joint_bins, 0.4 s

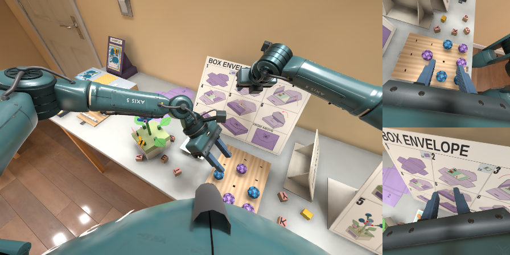R joints 77 34 -76 89 -131 71 53, 636 -148 229, 63 5 -78, 8 -100 0, 32. L joints 84 24 -106 97 -55 43 -65, 369 -67 145, -30 -65 -70, -91 42 0, 46. Torso joints 465. Base. Head 5 48. Camera 108 7 571, 67 6 -74, 9 -100 0

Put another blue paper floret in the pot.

128 128 128 128 128 128 128 74 107 92 117 109 113 100 137 107 128 128 128 128 128 128
